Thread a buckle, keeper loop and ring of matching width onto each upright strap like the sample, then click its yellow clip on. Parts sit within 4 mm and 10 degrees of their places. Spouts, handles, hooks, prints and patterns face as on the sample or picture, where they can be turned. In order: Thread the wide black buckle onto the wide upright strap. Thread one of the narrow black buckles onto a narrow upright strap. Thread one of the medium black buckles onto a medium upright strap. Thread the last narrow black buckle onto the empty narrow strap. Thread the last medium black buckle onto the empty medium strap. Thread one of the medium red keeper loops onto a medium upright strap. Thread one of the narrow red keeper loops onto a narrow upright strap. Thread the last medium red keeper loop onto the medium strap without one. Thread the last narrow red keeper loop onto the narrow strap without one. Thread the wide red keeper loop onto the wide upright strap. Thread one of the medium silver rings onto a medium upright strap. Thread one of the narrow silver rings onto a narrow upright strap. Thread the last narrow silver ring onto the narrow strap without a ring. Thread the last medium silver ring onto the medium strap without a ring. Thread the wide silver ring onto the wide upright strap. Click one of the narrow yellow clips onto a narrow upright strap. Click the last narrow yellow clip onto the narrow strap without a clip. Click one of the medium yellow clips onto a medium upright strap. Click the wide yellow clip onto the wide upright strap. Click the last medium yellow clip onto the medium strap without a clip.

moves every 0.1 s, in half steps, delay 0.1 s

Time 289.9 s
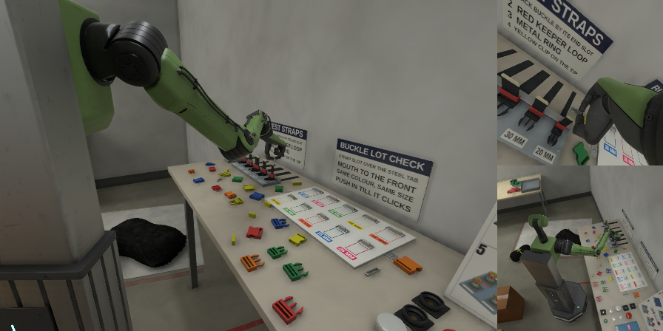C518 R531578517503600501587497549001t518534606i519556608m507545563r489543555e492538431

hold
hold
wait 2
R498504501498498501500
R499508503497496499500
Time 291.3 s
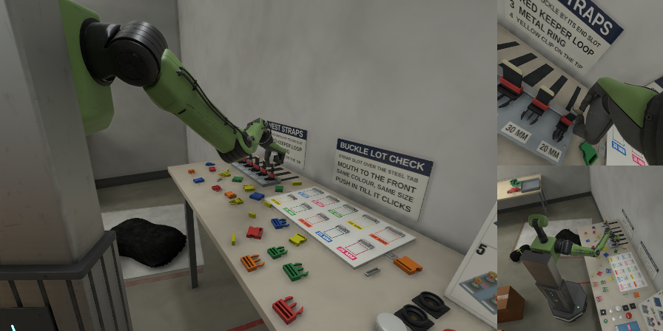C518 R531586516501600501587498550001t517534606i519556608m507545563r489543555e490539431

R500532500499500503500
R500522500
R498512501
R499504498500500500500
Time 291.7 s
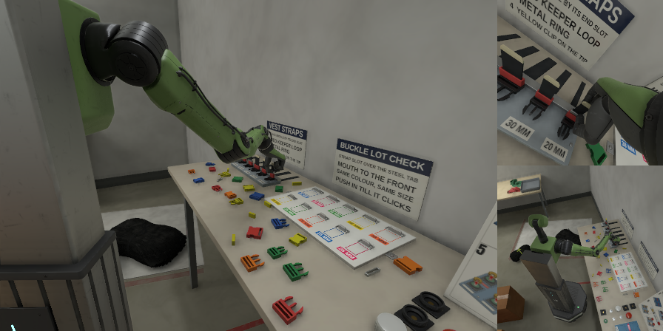C518 R531593516499600501586500550001t517534606i519556608m507545563r489543555e489540432

hold
R500500500
Rt501505498i501494496
R500498500t500502499i500498499
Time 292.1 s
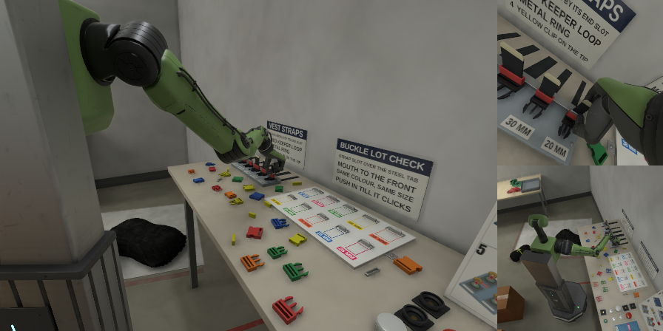C518 R531594516499600501586500550001t517534606i519556608m507545563r489543555e489540432

Rt500499500i500501500
R500498500t500497500i500502500
R500496500t500496501i500504500
R500484500t500495501i499504500
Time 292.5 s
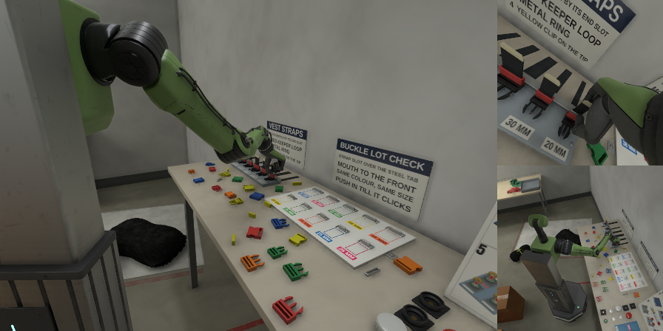C518 R531594516499600501586500550003t518533606i518557609m507545563r489543555e489540432

R500468500501500497500t500496500i499508499m500499505r500498504
R498442501500500496500t500498499m500498507r500499505
R501422497496504497500m500498508r500500507
R517426485493524504500i500501500m499500506r501499506
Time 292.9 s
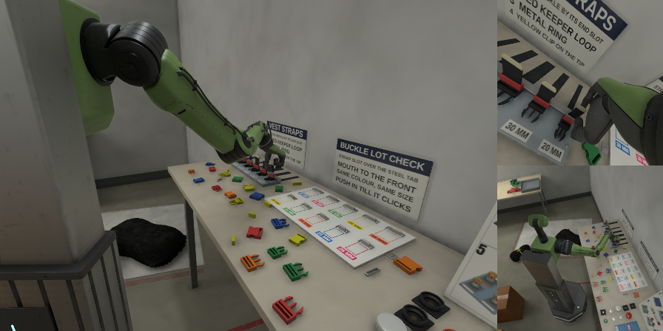C518 R531586516501600501587498550011t517528606i518564608m507544567r489541559e490539431

R532446470490544512500r501499505
R538472460489554517500m500501503
R539490453489560517500r500499502
R534500449489562517500m500500501
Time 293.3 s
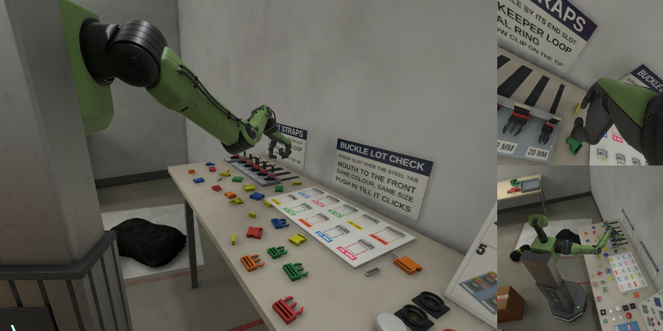C518 R537574511493600495597508524011t518528606i518565608m506544573r490541565e494532436

R528500445488562515500
R520500443487562514500
R513500442485562514500
R506500441484562513500
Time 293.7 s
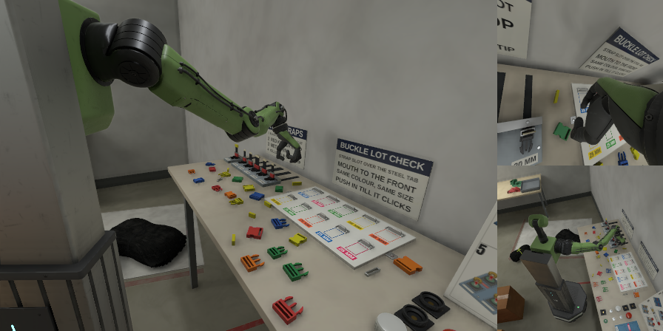C518 R543574499478597493595520475011t518528606i518565608m506544574r490540566e496524441

R500500437480560510500
R492502437478560509500
R484500438478558509500
R480500443477552507500
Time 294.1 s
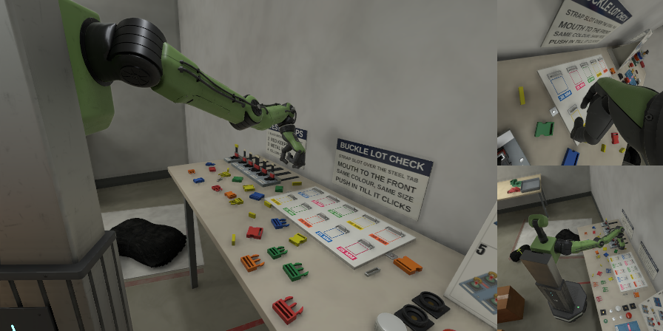C518 R542575486466594493571521432011t518528606i518565608m506544574r490540566e498515446

R478500448479544506500
R480498461482532505500
R487498475487522502500
R494500488
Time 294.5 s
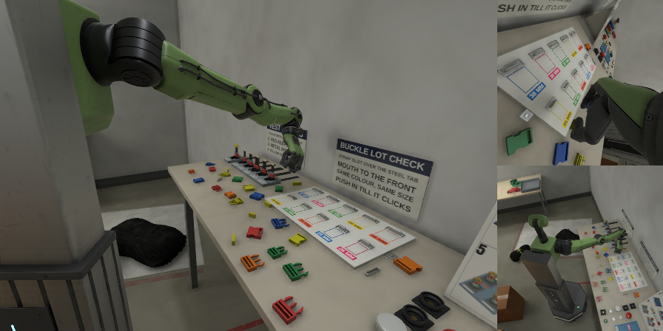C518 R538575475459591492543511410011t518528606i518565608m506544574r490540566e499509448

R496500497498502501500
hold
hold
B500500501
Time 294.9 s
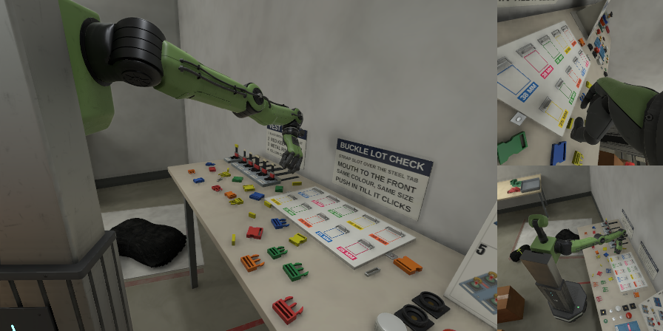C518 R537575474458591491538509408011t518528606i518565608m506544574r490540566e499508448

B499500507
B497500520
B496500535
R496498502 B494500548
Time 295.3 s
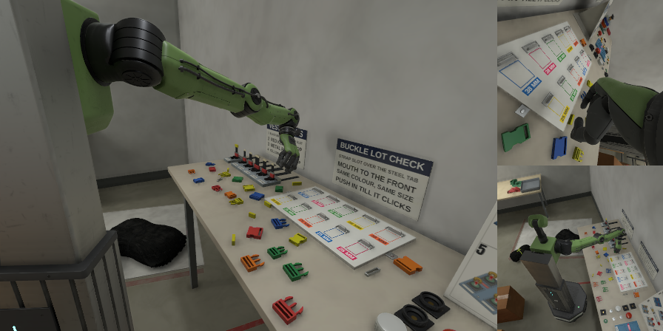C518 R533575478459590489542509410011t518528606i518565608m506544574r490540566e497508450

B493500558
B491500565
R498500501 B491499570
B491499573
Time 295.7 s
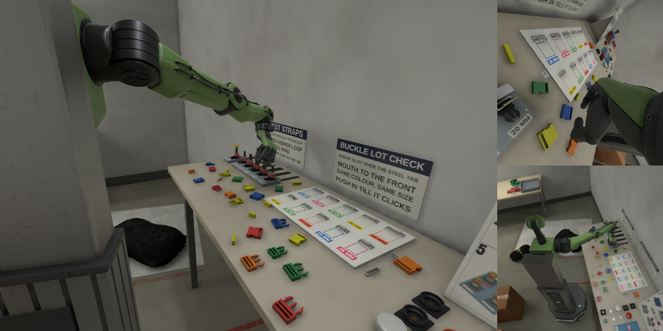C518 R511575497461590482558509419011t518528606i518565608m506544574r490540566e482508462

B491499571
B491499567
B492500560
B493500552
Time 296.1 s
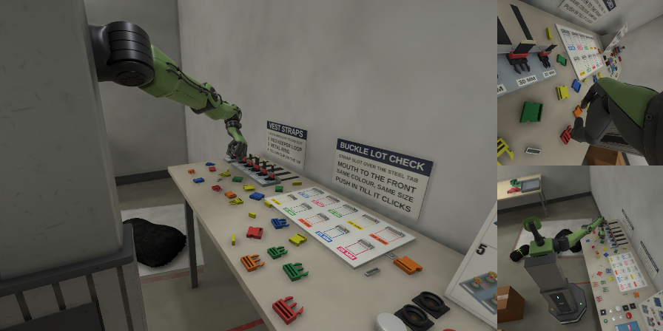C518 R481575513466591474574509433011t518528606i518565608m506544574r490540566e461508473

B495500540
R502500499 B497500527
B499500513
R504500500
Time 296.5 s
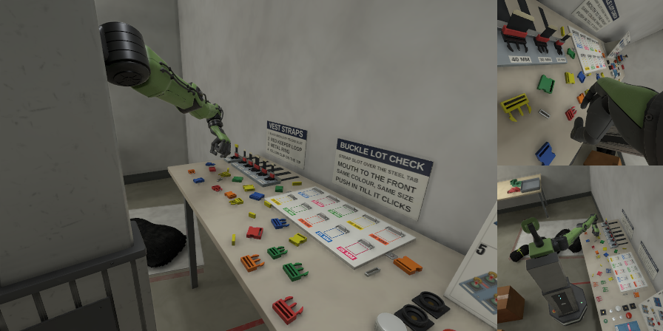C518 R465575518469591471581508442011t518528606i518565608m506544574r490540566e447508477

hold
hold
hold
R499512498501500497500
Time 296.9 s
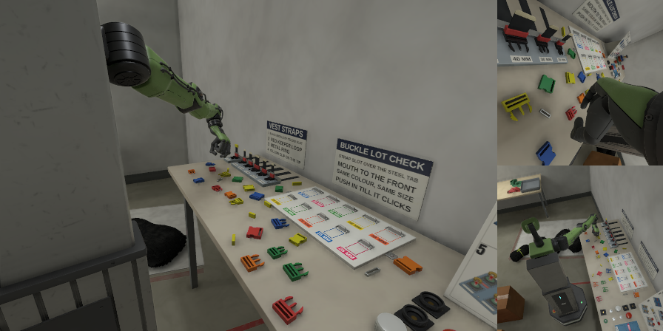C518 R466575518469591471581509442011t518528606i518565608m506544574r490540566e447508477

R499526498503500492500
R499532498506500486500
R499534498508500480500
R498536496511504477500
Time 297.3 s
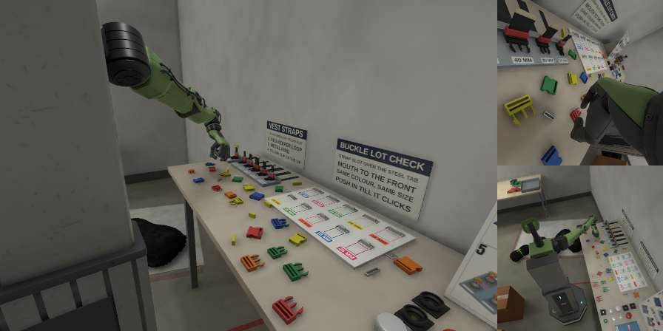C518 R466580518477594473581504442011t518528606i518565608m506544574r490540566e446512476

R497538495514506475500
R498540496519500475500
R498540496520492478500
R498530496519486484500
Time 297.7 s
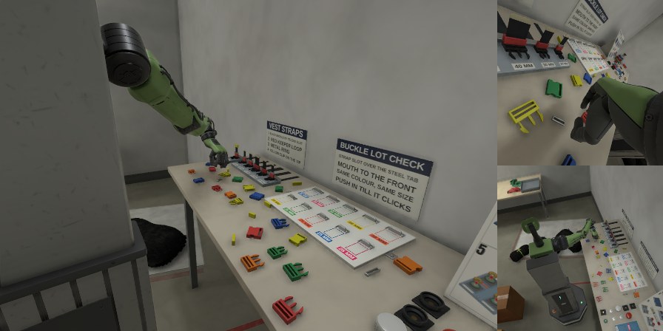C518 R466589518495599485581496441011t518528606i518565608m506544574r490540566e446525469

R501518497517482489500
R499518498512484494500
R497524499510492497500
R498528501506498499500
